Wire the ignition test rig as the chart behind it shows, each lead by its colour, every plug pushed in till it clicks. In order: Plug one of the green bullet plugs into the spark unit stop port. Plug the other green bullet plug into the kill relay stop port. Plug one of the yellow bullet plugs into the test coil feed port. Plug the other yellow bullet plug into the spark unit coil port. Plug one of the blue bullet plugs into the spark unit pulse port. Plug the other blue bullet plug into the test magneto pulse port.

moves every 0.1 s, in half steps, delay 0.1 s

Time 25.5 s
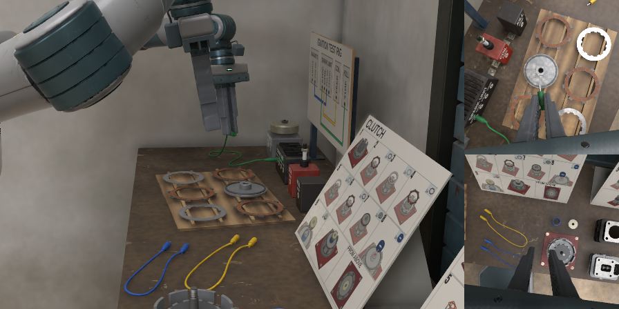C516 R492563516517599501510500400027e455526439 L501606676513598483426498432011e415549721

L576538395500426497500e584502429
L570550404500430497500
L566558412500436497500
L563564420500440497500
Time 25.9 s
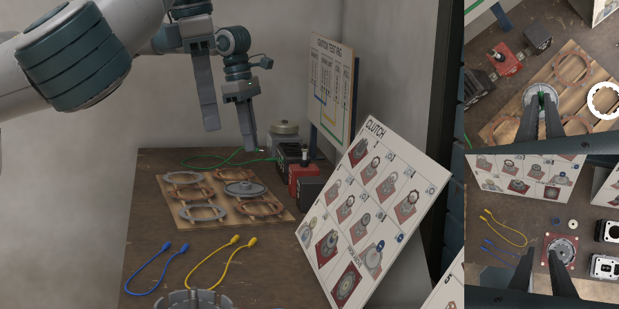C516 R492564515517599501510500400027e455526439 L514613657520598491463499407011e429549710

L557572428500446497500
L550576439502454496500
L546574449501462499500
L533560462501472499500
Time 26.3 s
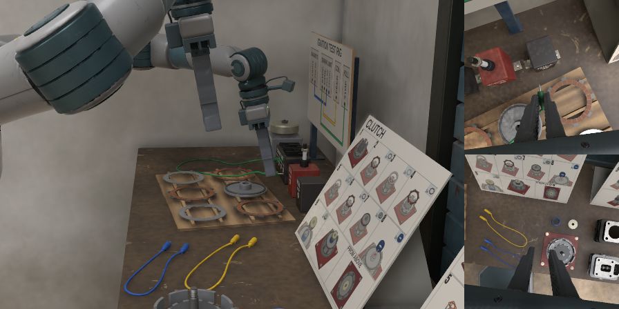C516 R492563515517599502510500400027e455526439 L525625645522598498495499400011e441554696

L523546474501480499500e527522455
L511524488
L503510495
L500502500499498499500
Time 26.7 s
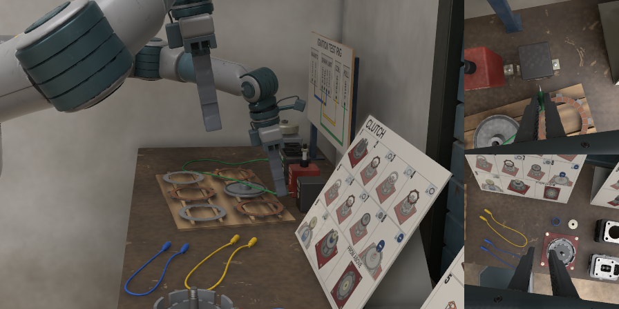C516 R492563516517599502510500400027e455525439 L530633639522597502509501400011e446558688

hold
hold
hold
hold
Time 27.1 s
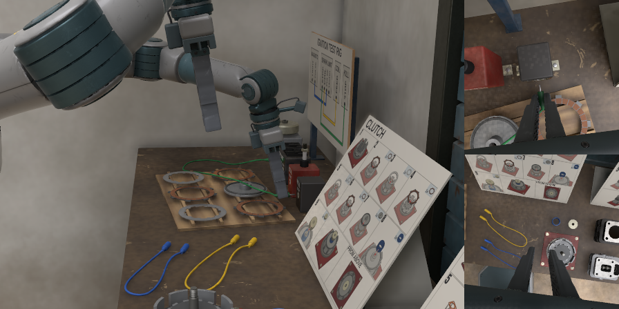C516 R492563515517599502510500400027e455525439 L530634639523597502510500400011e447559688

L496498501
L496498504
L496498504
hold
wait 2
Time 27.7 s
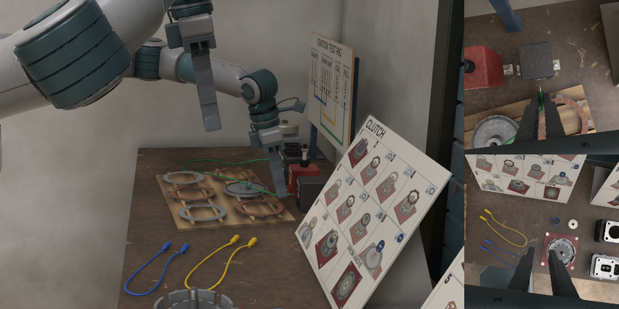C516 R492563515517599502510500400027e455525439 L530634639523597502510500400011e446559689

L499498501
L503498500
L506498500
L508498501
L510498502
L510498502
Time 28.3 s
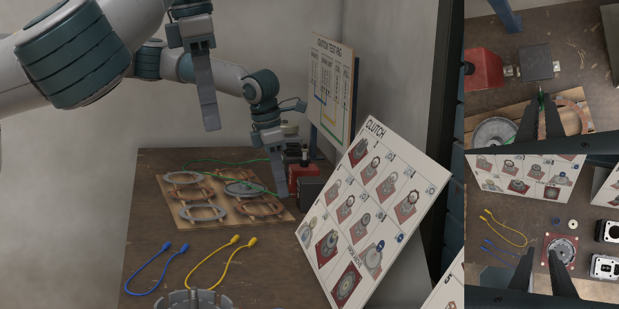C516 R492563515517599502510500400027e455525439 L531634639523597502510500400011e447559688

L511498504
L510498502
L513498502
L513498502
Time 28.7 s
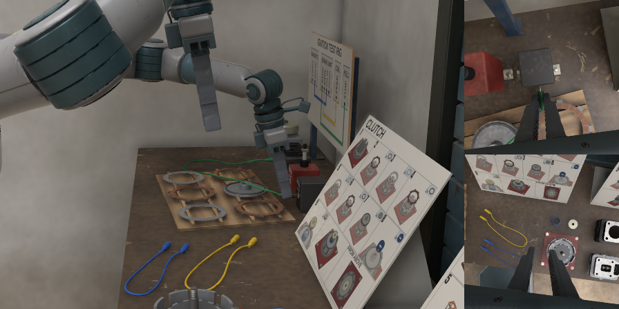C516 R492563515517599502510500400027e455525439 L533634640522597502509500400011e448559686

L515498502
L514498504
L517498504
L520498504
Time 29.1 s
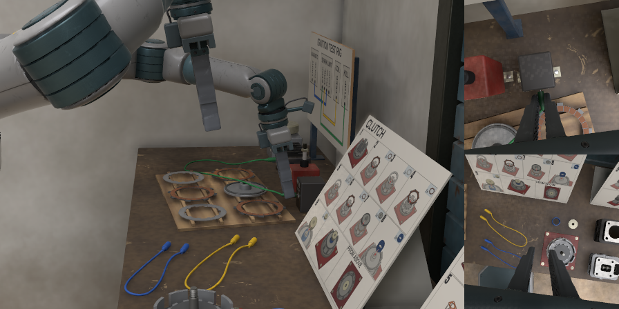C516 R491563515517598502510500400027e455525439 L535634640521598502510500400011e449559684

L520498504
hold
hold
hold
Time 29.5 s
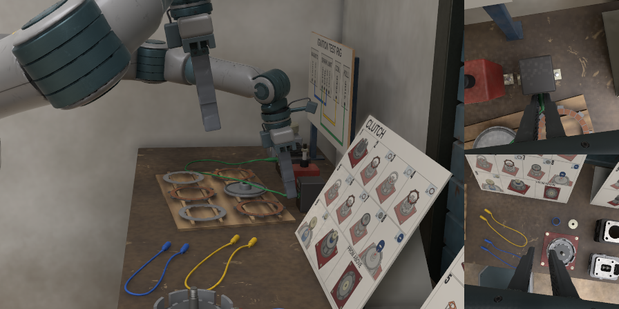C516 R492563515517598502510500400027e455525439 L536634640521598502510500400010e449560683

L504498502
L499498501500500494514
hold
L496498501500500497500
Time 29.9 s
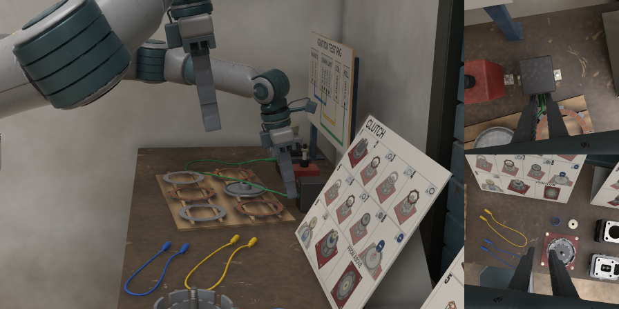C516 R492563515517599502510500400027e455525439 L536634640522598502510500400024e449560683

hold
L493492501
L489472499
L479452492500494500504
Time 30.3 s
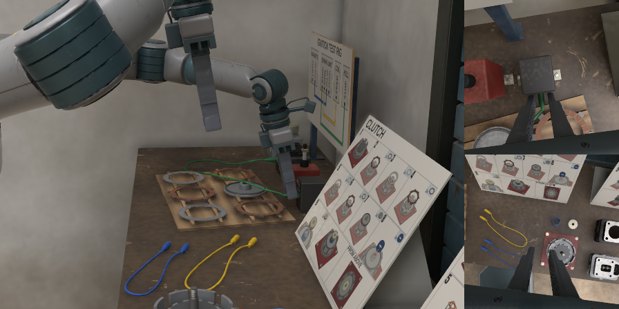C516 R492563515517599502510500400027e455525439 L536634640523597502509500400024e449560684

Re504500504 L463442458499476499500e505464493
L448446420499454499500
L439466383501436499500
L439486367501426499500
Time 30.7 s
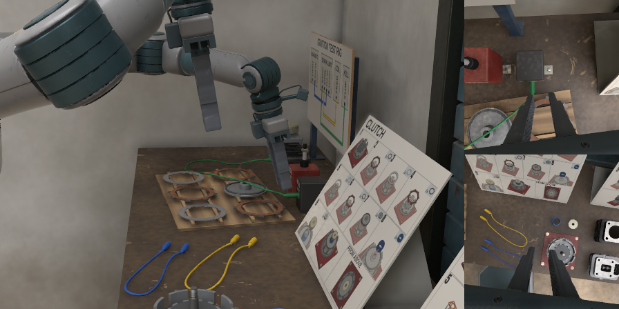C516 R492563516517599501510500400027e455525439 L530625632523597506525500403028e449554684

L439500359501420499500e546498389
L439506359500418500500e546504379
L439510359501418499500e542508367
L439518362501420499500e535516365
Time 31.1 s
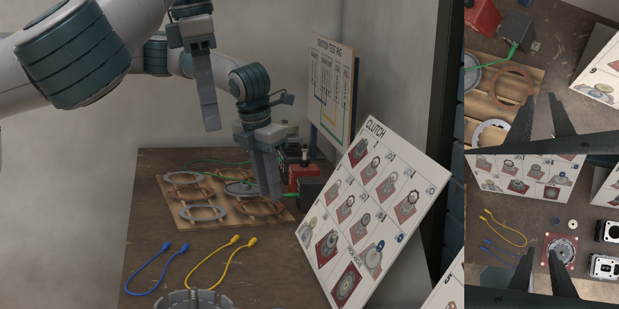C516 R492563515517599502510500400027e455525439 L520625608518597516566500425028e456553668

L444530376501430499500
L451542396501440499500
L466542429500458500500
L477538456499472499500
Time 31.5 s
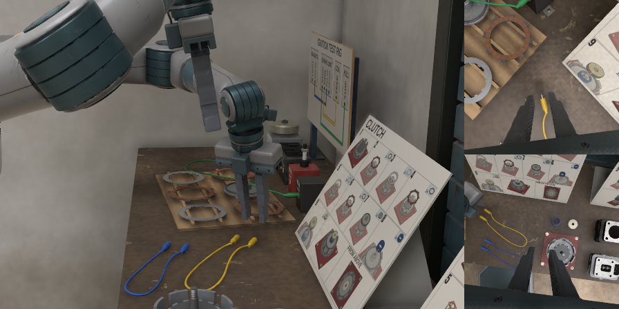C516 R492563515517599502510500400027e455525439 L512631587511597524590501456028e462556647

L488524481
hold
hold
L497498500
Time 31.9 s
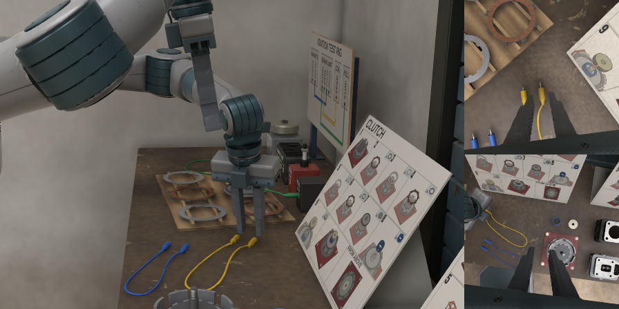C516 R492563516517599502510500400027e455525439 L510635583509597524593500464028e462560641

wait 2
L500514506
L502528509
L502538511500498500500
L501534510
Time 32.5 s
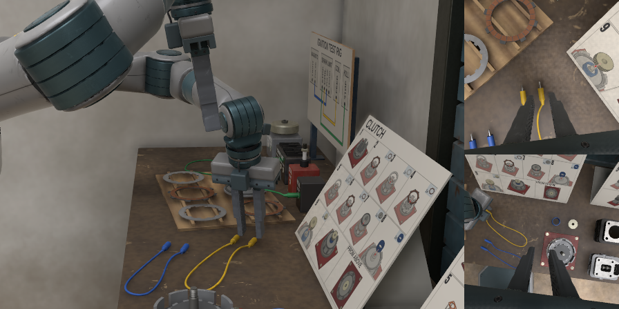C516 R492563515517599502510500400027e455525439 L510637584509597524593500464028e462562641

L501520507
hold
hold
L497498500500500500472
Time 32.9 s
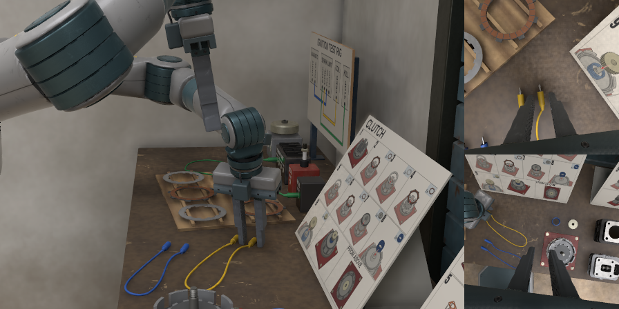C516 R492563515517599502510500400027e455525439 L511641585509597524594500465028e462565642

hold
hold
hold
L497498503
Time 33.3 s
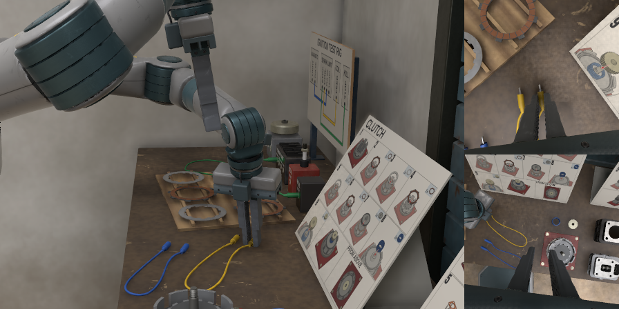C516 R492563515517599502510500400027e455525439 L511642585509597524594500465010e462565641

hold
hold
L499474508500502500500
L502446517500506500500
L506410537500514500500e498444540
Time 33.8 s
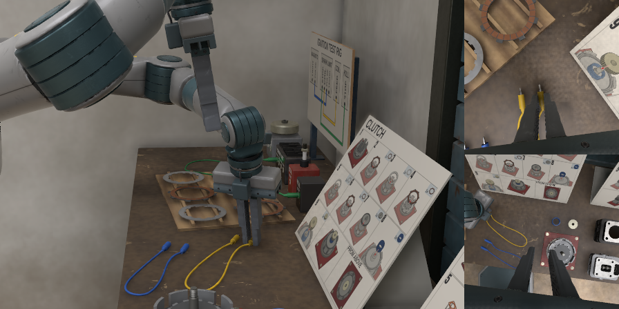C516 R492563515517599502510500400027e455525439 L511640585509597524593500464010e462564642

L508388560500522500500e496426559
L513384587501534499500
L516396609501542499500
L521418629501550499500
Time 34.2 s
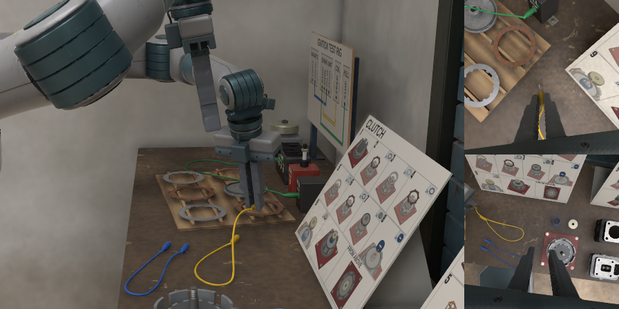C516 R492564515517599502510500400027e455524439 L513623596513596523587500451010e461553651

L521442642501554501500
L519466649501558501500e451478629
L521482653503558500500
L521494653501558499500
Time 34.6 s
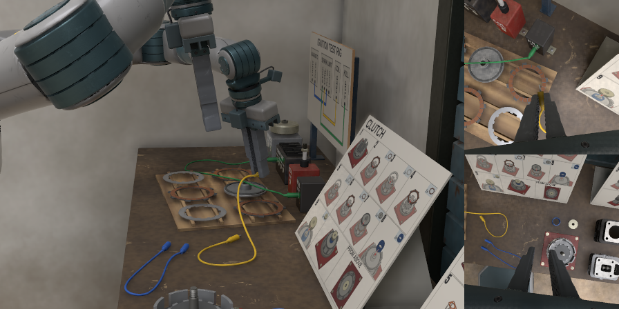C516 R492563516517599502510500400027e455525439 L516613619520596518568500426010e454547673

L522502652501558499500
L522514646501558499500
L523528637501554499500e438522587
Re503500503 L525546622500548497500
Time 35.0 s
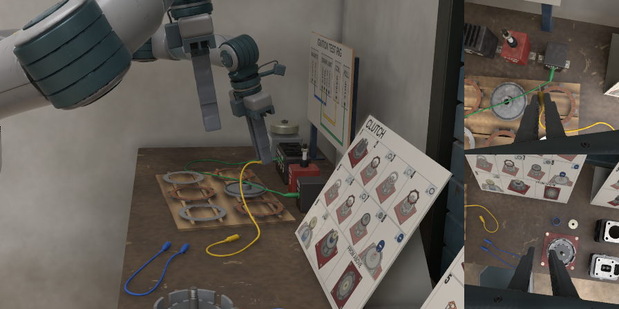C516 R492563516517599502510500400027e454525439 L520614644525596511539500408010e443548694

L526560608500542497500
L527572588500534497500
L524582569501526499500
L520570547501518499500
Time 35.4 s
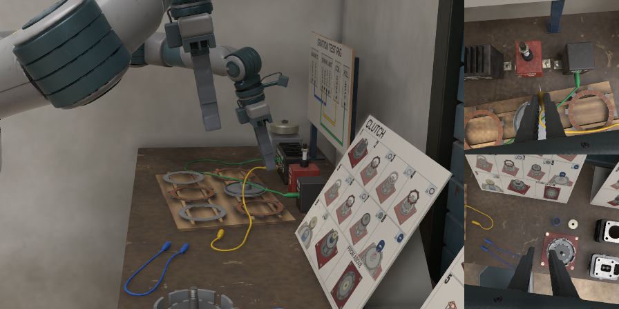C516 R492563516517599502510500400027e454525439 L525625661527596504516500401010e435552704

L514552528
L506528513501506499500
hold
hold
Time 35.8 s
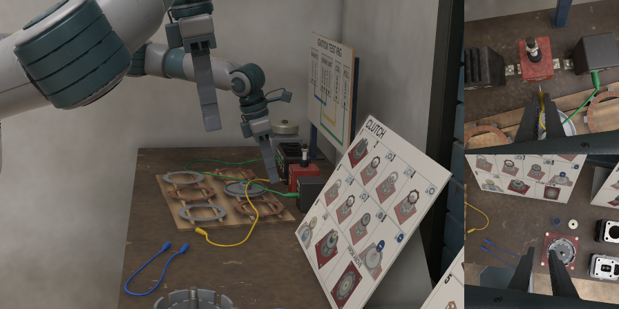C516 R492563516517599502510500400027e454525439 L528634666528596503510500400010e434559705

hold
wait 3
L500498500
L503500500499500501500
L507500499
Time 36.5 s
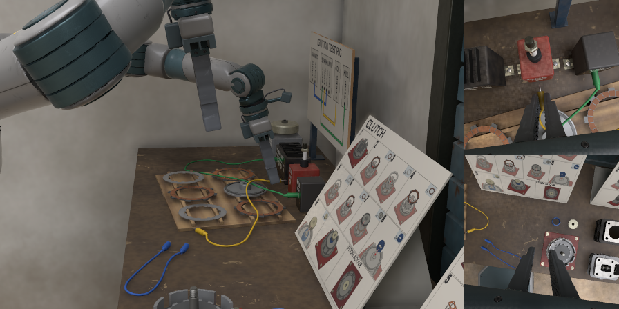C516 R492563516517599502510500400027e454525439 L528634666528596503509500400010e434559705

L508500501
L511498501
L511498504
L511498504
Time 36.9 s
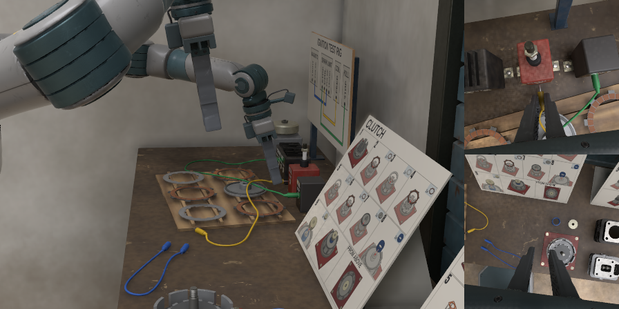C516 R492563516517599502510500400027e454525439 L529634666527596502509500400010e435559703

L511498504
L513496502
L514496504
L515496502
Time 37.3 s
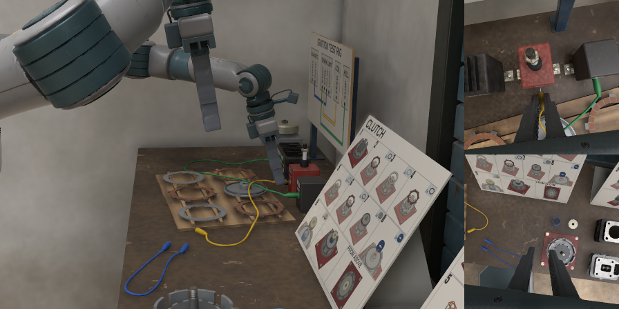C516 R492563515517599502510500400027e454525439 L531634667526596502509500400010e437560702

L515496502
L517496504
L520496504
hold
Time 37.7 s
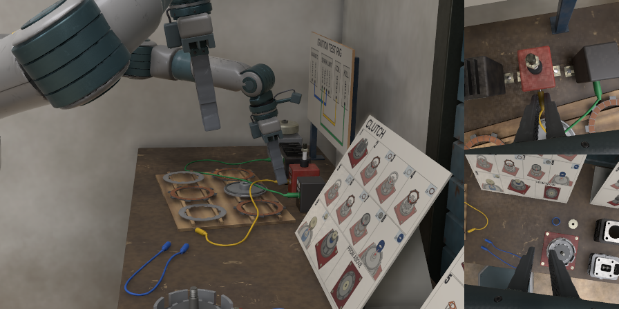C516 R491563515517598502510500400027e454525439 L532634667525597502509500400011e438560700

L514496504
hold
hold
L505496503
L500496503500500494514
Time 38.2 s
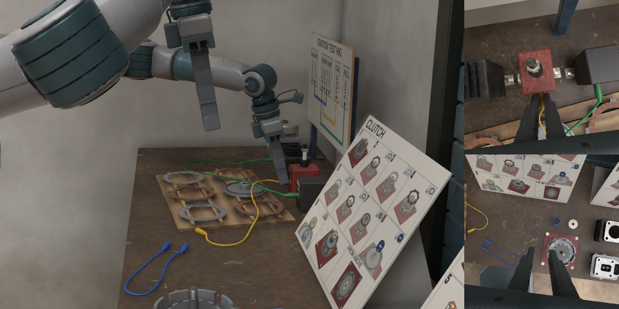C516 R491563516517598502510500400027e454525439 L533634667525597502509500400011e439560699

L499496501
hold
L494498500
L493492501
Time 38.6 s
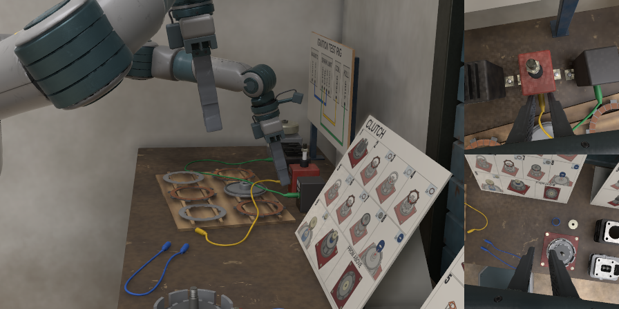C516 R492564516517599502510500400027e454525439 L534634667527596502509500400025e438560700

L486472499500502500500
L479450494500508500503
L469440480500532500500
L460444461500558500500e480478523
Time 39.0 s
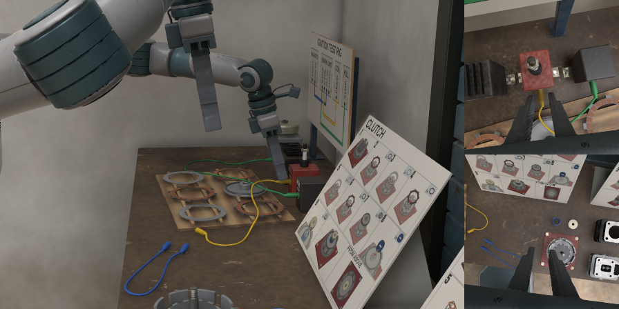C516 R492563516517599502510500400027e454525439 L532629666527596502506500400028e437558702

L458464446500580500500e488486516
L458482441500590500500e494500508
L461498438499594501500e499510501
L463500440499596501500e502514496
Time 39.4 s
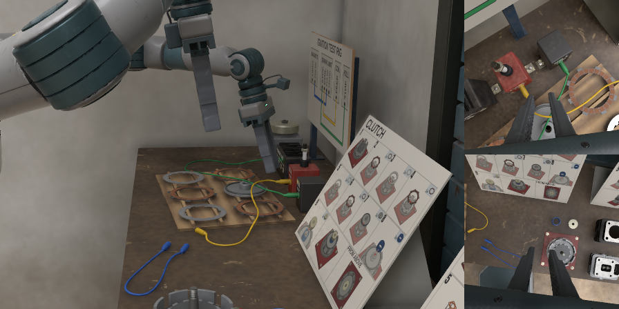C516 R492563515517599502510500400027e454525439 L525624657525596490462500407028e433555705

Re504502502 L461502441500596500500e510514491
L461500441500596500500e517510483
L458500441500594500500
L460498442500594500500
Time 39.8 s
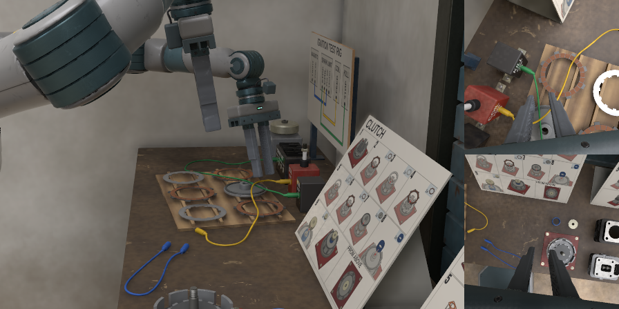C516 R492564516517599502510500400027e454525438 L519625647516596478419500442028e434557705

L458498444500594500500
L459500445500596500500
L459502445500596500500
L458502446500596500500e534506454
